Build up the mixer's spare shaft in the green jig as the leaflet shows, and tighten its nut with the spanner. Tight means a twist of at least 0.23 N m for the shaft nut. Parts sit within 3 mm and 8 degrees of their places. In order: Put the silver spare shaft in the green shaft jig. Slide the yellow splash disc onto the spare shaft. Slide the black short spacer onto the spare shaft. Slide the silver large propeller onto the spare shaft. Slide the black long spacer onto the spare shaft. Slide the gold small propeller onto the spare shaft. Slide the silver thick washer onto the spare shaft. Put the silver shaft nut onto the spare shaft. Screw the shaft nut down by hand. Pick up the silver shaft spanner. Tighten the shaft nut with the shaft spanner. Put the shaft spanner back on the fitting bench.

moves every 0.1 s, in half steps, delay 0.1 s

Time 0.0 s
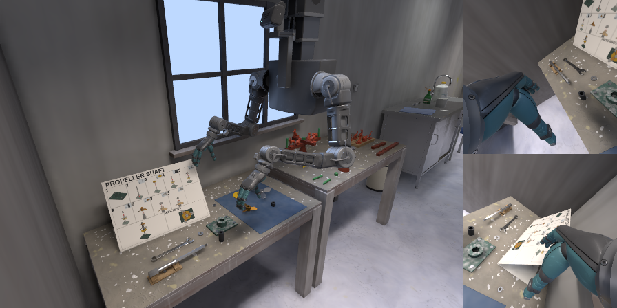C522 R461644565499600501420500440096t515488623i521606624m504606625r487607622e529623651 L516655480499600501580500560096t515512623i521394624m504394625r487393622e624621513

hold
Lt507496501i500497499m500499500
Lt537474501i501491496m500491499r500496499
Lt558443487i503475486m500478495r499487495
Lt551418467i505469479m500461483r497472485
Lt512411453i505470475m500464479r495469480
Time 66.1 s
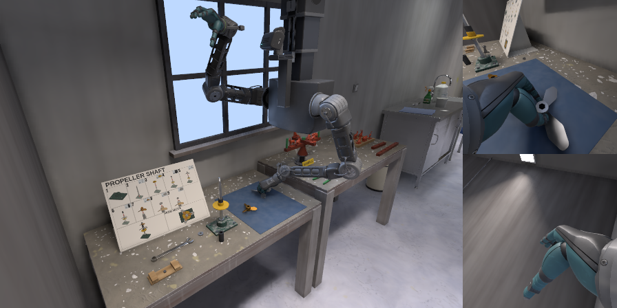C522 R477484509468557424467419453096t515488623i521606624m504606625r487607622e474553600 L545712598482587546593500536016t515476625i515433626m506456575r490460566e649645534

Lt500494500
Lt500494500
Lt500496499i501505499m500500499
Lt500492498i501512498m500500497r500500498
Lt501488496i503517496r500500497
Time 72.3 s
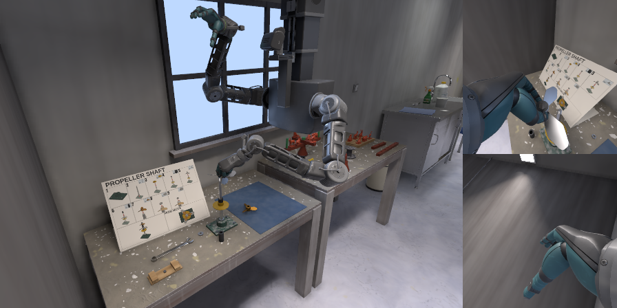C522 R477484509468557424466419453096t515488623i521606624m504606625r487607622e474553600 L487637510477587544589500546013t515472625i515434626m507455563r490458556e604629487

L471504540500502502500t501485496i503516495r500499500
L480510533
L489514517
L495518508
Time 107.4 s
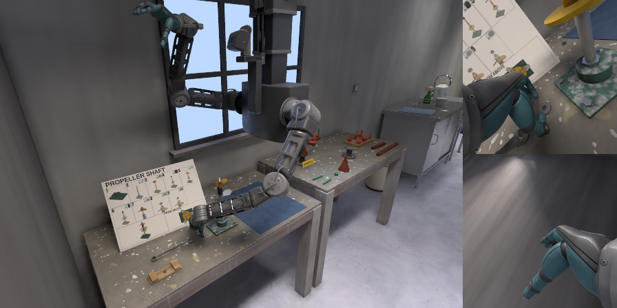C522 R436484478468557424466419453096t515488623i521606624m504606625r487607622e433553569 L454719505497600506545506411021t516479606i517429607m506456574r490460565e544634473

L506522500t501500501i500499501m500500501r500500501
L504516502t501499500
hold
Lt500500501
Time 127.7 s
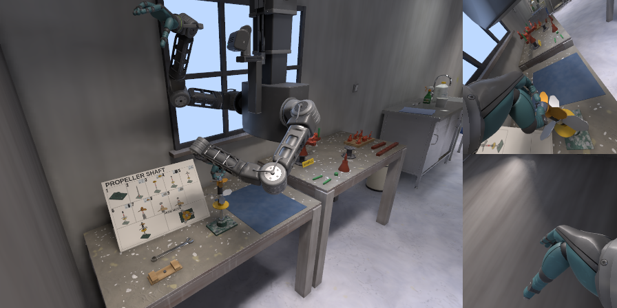C522 R436484478468557424466419453096t515488623i521606624m504606625r487607622e434553569 L483649521500600500421500438005t518467606i519440608m506455563r490457556e530608455

L502498502500600500500e415378516
L502498500500598500500e426394531
L502498500500598500500e439408540
L502498500500600500500e449418544
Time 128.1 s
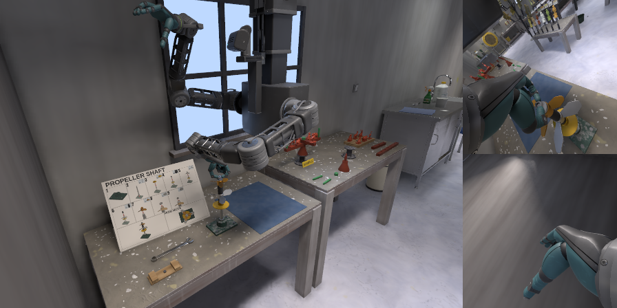C522 R436484478468557424466419453096t515488623i521606624m504606625r487607622e434553569 L483649521500600500400500498005t518467606i519440608m506455562r490457556e514585461

L502498500500600500500e461430541
L502498498500598500500
L502498498500592500500e491492513
L502498500500558500500
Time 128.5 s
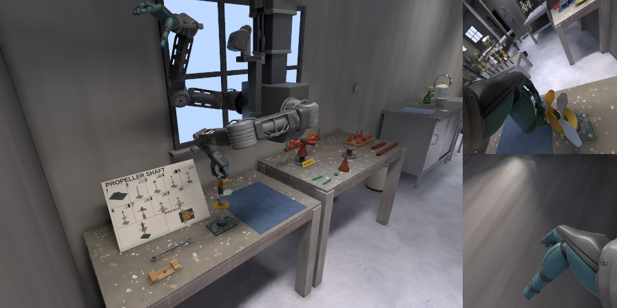C522 R436484478468557424466419453096t515488623i521606624m504606625r487607622e433553569 L484649521500600500425500566005t518467606i519440608m506455562r490457556e508576468

hold
L498498500500502500500
hold
hold
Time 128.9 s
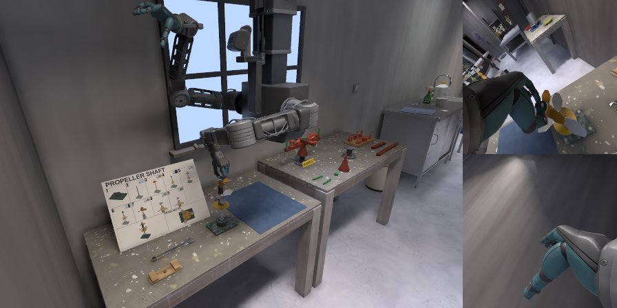C522 R436484478468557424466419453096t515488623i521606624m504606625r487607622e434553569 L484649521500600500437500578005t518467606i519440608m506455562r490457556e508576468

Lt499496498i500505498
L500496500t500499500i500501500
L500498500500490500500t500502500i500498500
L500500500500476500500t500505501i500496499
L500502502500444500500t500506501i500494499m500501502r500501502e502492494
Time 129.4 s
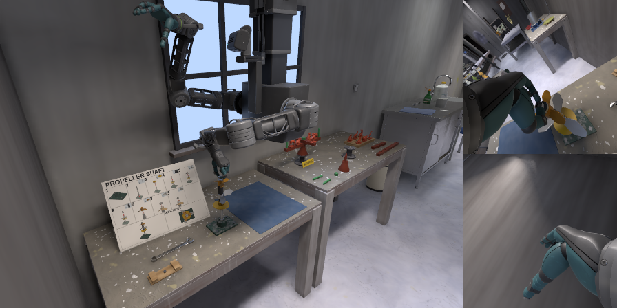C522 R436484478468557424466419453096t515488623i521606624m504606625r487607622e434553569 L484649521500600500430500572008t518469607i519438608m506455562r490457556e509577467

L498500502500412500500t500504500i499495500m500501505r500501505
L496498500500396500500t500501499i499497500m500501506r500503506e522516468
L498500500502392500500m500500506r500502507
L498500500502394500500m500500506
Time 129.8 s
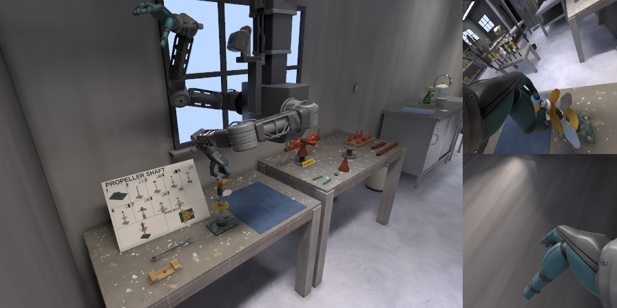C522 R436484478468557424466419453096t515488623i521606624m504606625r487607622e434553569 L483649521500600500402500518014t518473607i518433608m506456568r490459561e513579461

L498502500500394498500m500500505r500500503
L498500500500394498500m500501504r500500502
L498500498500394500500e567514437
L498500498500394500500m500500501
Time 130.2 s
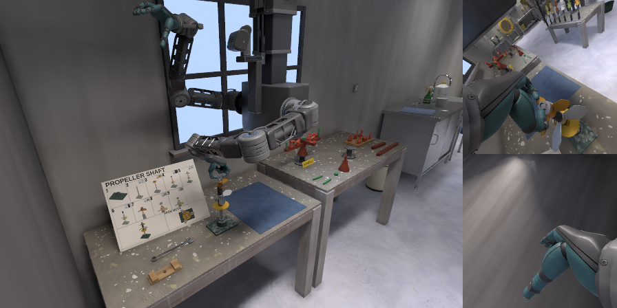C522 R436484478468557424466419453096t515488623i521606624m504606625r487607622e433553569 L483649521500600500418500442013t518473606i518433608m506457574r490460565e525584449

L498500498500394500500e577498439
L500500498502394500500
L500500498502396502500e576482451
L500500500500406502500
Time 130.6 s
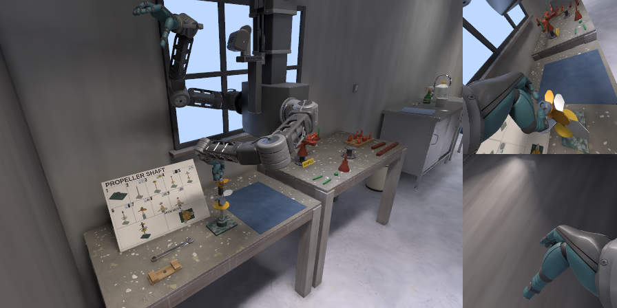C522 R436484478468557424466419453096t515488623i521606624m504606625r487607622e433553569 L482649521500600500484500401013t517473606i518433608m506456574r490460566e541582437

L500500500500418500500
L500500498500424500500e532462480
L502500498500430500500
L502498498502432500500
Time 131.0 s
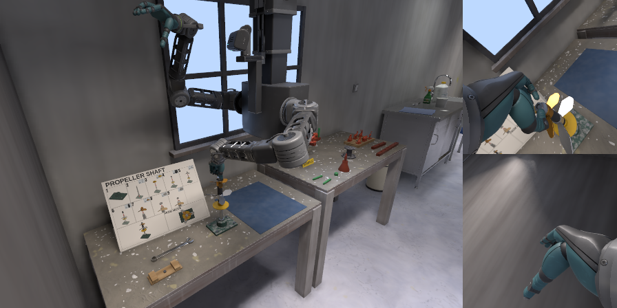C522 R436484478468557424466419453096t515488623i521606624m504606625r487607622e433553569 L482649520500600499544499410013t517473606i518433608m506456574r490460566e548576433

L502500500502432500500
L500500500500426500500
L498500498500420500500
L498498498500412502500e495562514
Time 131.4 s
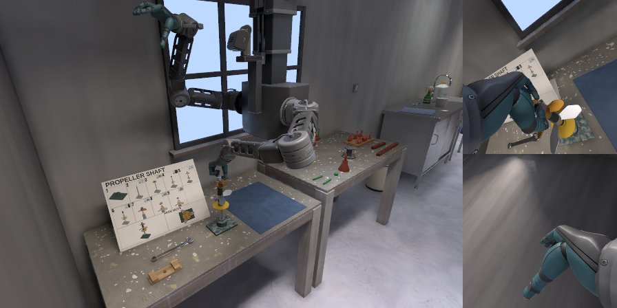C522 R436484478468557424466419453096t515488623i521606624m504606625r487607622e433553569 L483649520501600500583499444013t517473606i518433608m506456574r490460566e552584433

L500498498500402502500
L500498500500396502500e449566540
L500500500500392500500
L500500498500394500500e429568569
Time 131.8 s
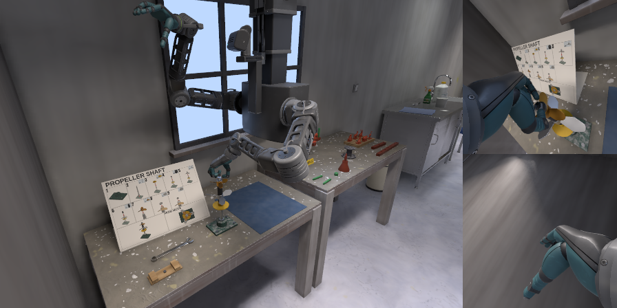C522 R436484478468557424466419453096t515488623i521606624m504606625r487607622e433553569 L483649520500600500599500514013t517473606i518433608m506456574r490460566e543598441

L502502500500398500500
L504502502500406498500e423518567
L504502504500422498500e404438545
L500498500496436498500e403394535
